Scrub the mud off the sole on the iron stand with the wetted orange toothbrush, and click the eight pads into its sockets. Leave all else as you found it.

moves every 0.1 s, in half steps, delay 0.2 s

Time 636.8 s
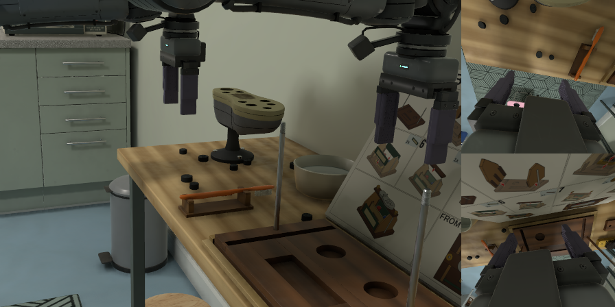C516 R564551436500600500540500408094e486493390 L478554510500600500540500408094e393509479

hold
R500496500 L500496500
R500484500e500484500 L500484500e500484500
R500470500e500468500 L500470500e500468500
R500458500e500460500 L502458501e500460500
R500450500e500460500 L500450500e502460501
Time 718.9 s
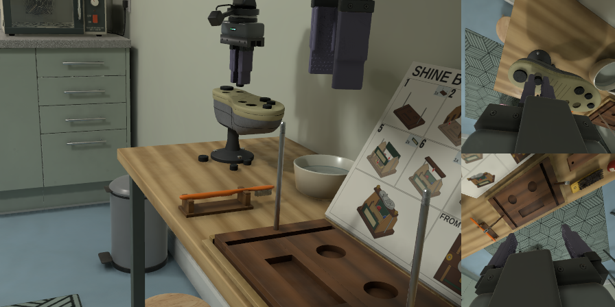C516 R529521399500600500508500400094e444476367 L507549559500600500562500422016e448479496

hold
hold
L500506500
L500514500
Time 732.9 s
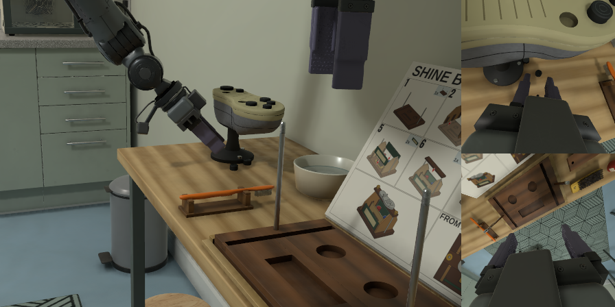C516 R529521399500600500508500400094e444477367 L498579533571571504506500400032e413468503

hold
hold
L513508501
L526516500
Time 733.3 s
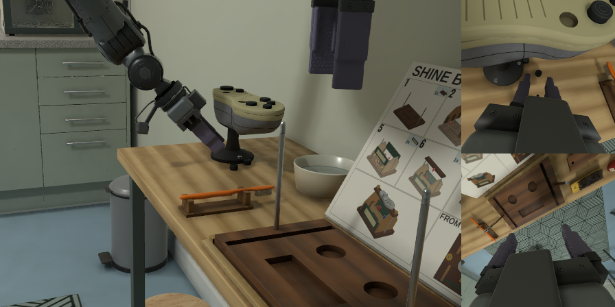C516 R529521399500600500508500400094e444477367 L498579533570571504506500400032e413468503

L539520498
L540524499
L532526498
L519526500
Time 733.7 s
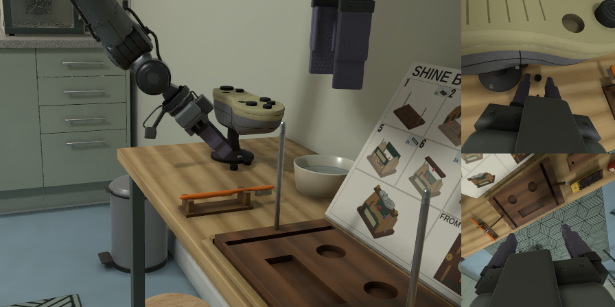C516 R529521399500600500508500400094e444477367 L504583533571571504506500400032e420472504

L507518500
hold
hold
L500498500500500500467
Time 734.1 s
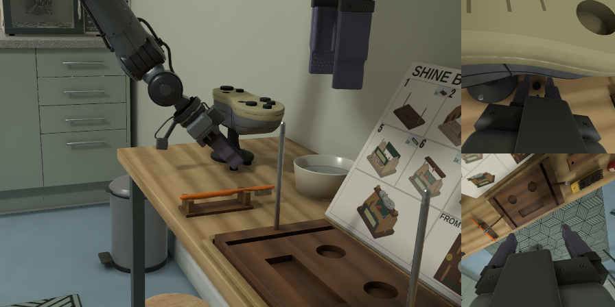C516 R529521399500600500509500400094e444477367 L508587533571571504506500400032e425474506

hold
L500500500
hold
hold
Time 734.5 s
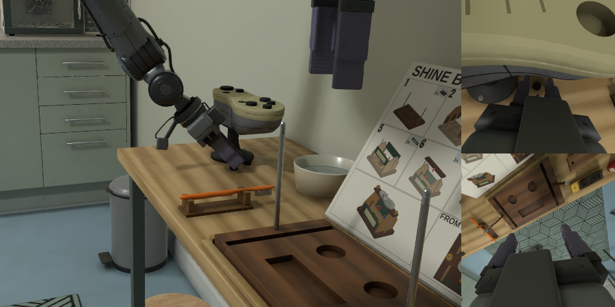C516 R529521399500600500508500400094e444477367 L508587533571571504506500400024e425474506

hold
hold
hold
L494490501
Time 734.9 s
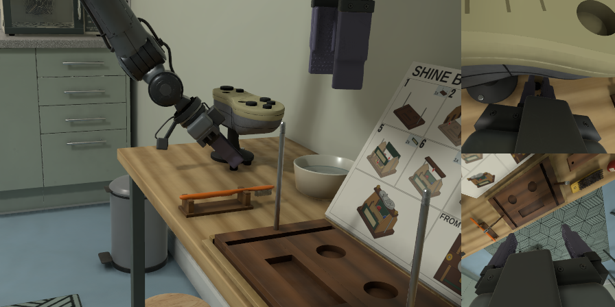C516 R529521399500600500508500400094e444477367 L508587533571571504506500400016e425474506

L486478500
L467468501
L453460499
L458448500
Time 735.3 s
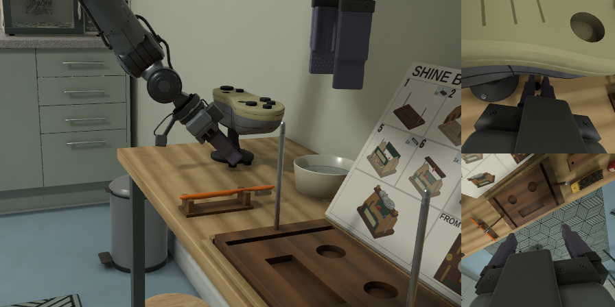C516 R529521399500600500508500400094e444477367 L506584533570571504506500400016e419472504

L474434500e444468477
L490416501
L497406501
L502404501
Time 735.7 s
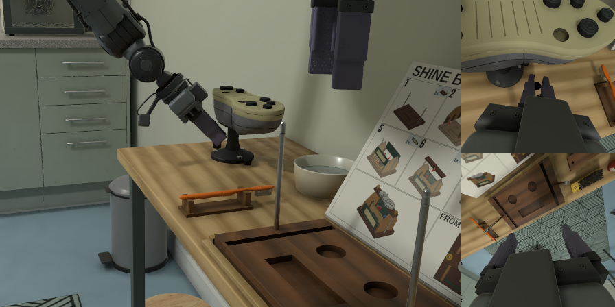C516 R529521398500600500508500400094e444477367 L498570533570571504506500400016e406464500

L502406504
L504422512
L507442528
L512464552
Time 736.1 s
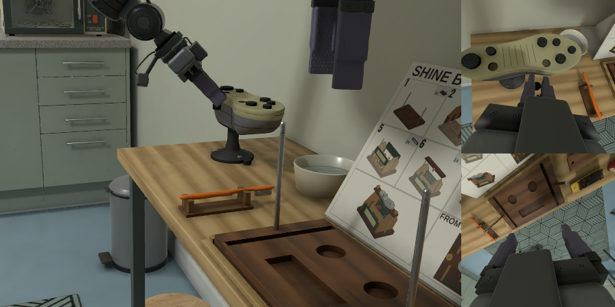C516 R529521399500600500508500400094e444477367 L498550534570571504506500400016e396456497

L515482571
L515494575
L512500568
L510502553
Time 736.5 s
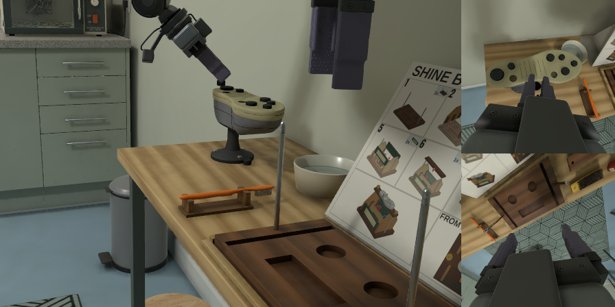C516 R529521399500600500508500400094e444477367 L500543546571571504506500400016e397457507

L507502535
L504506517
L501508506
hold
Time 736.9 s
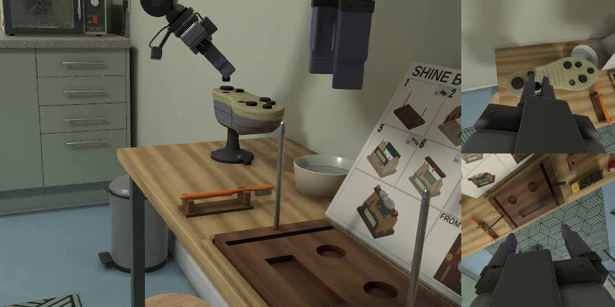C516 R529521399500600500508500400094e444477367 L502543556571571504506500400016e400458514

hold
L500500500
hold
hold
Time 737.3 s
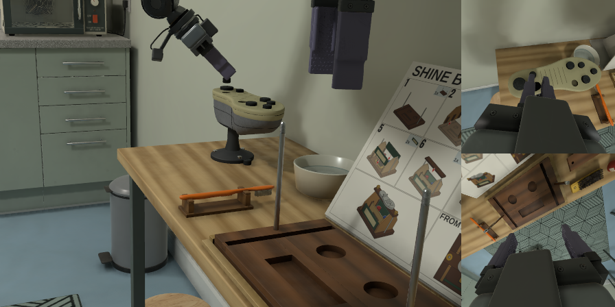C516 R529521399500600500508500400094e444477367 L502544556571571504506500400016e400458514

hold
hold
L500512500
L500522500
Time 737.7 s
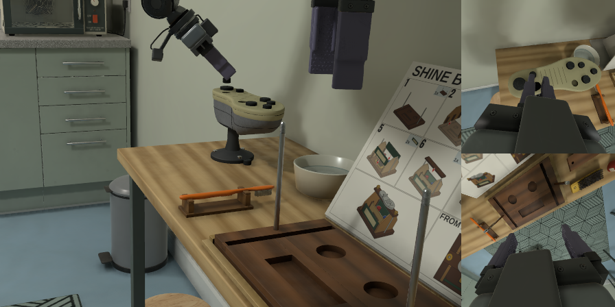C516 R529521399500600500508500400094e444477367 L502544556571571504506500400016e400458514

L502522501
L502520501
L500518500
L498514499
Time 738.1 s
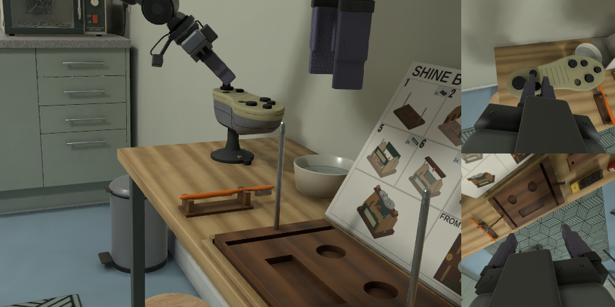C516 R529521399500600500508500400094e444477367 L502548557571571504506500400016e403460514

L500508500
hold
hold
L500508500
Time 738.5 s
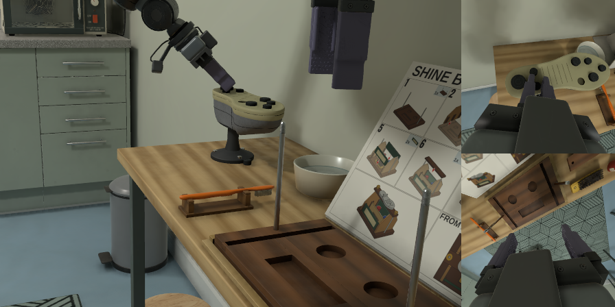C516 R529521399500600500508500400094e444477367 L502550557571571504506500400016e403460514

L500512500
L500518500
L500522500
hold
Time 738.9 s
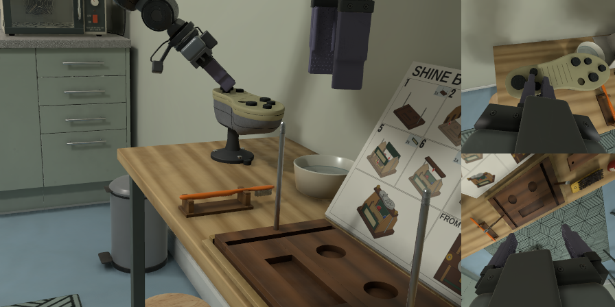C516 R529521399500600500509500400094e444476367 L502550557571570504506500400016e403460515

hold
L500512500
L500504500501498503510
L500502500501498503506
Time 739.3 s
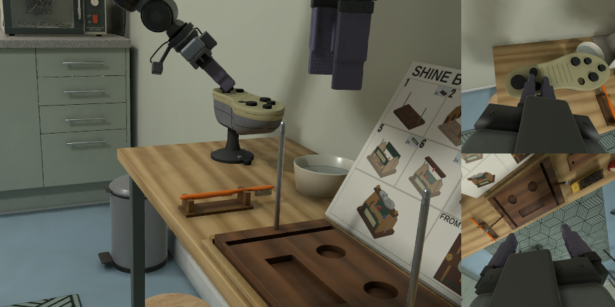C516 R529521399500600500508500400094e444477367 L502551557572570504505500400016e403460515

hold
hold
hold
hold
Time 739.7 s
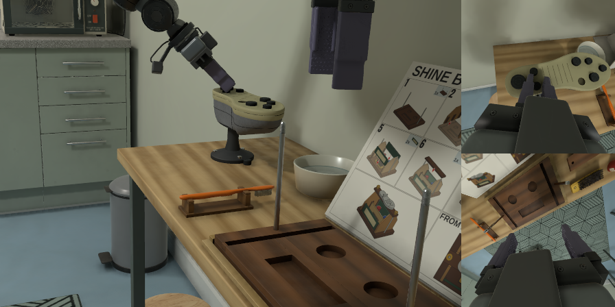C516 R529521399500600500508500400094e444477367 L502551557571571505506500400026e403461514

hold
hold
L497486498500502500500
L491474495502502501478
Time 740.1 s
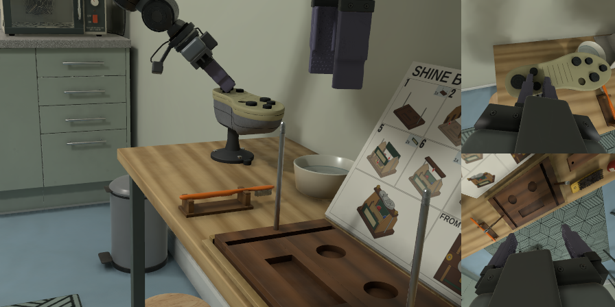C516 R529521399500600500508500400094e444477367 L502551557571571505506500400022e403461514

L486476492509508501500
L483482485516514501500e480484487
L481488481524522499500e478482486
L479496477533530499500
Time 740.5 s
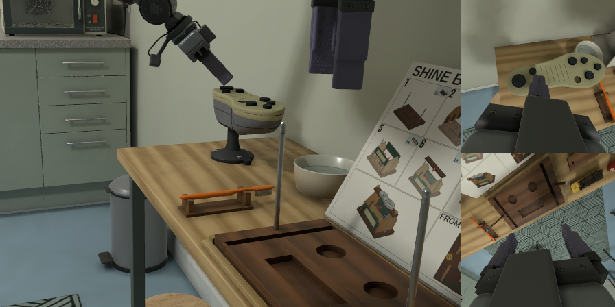C516 R529521399500600500508500400094e444476367 L500546555570571505502505400000e399457513

L477506476539534501500
L480514478544536501500
L485520482546536502500
L486524484546536502500
